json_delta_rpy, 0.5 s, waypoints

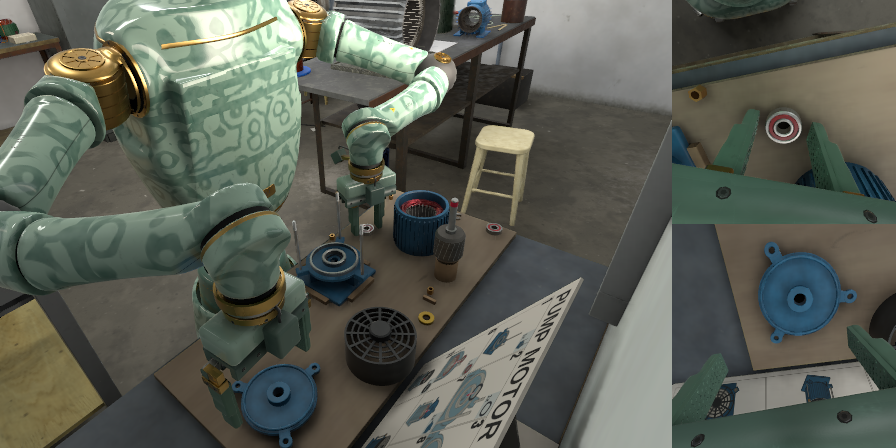R 532 -327 124, -1 -1 -100, -8 100 -1, 110. L 367 87 29, 0 0 -100, 42 91 0, 45. Base. Camera 802 -494 553, -54 60 -58, 77 64 -5

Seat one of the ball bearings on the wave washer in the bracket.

{"right": {"position": {"x": -0.1, "y": 0.0, "z": 0.0}}, "left": {"position": {"x": 0.1, "y": 0.0, "z": 0.7}, "rotation": {"roll": 0.3, "pitch": -0.2, "yaw": 0.0}, "grip": 0.20}, "base": {"forward": 0.0, "left": -0.1, "turn_left": 0.0}}
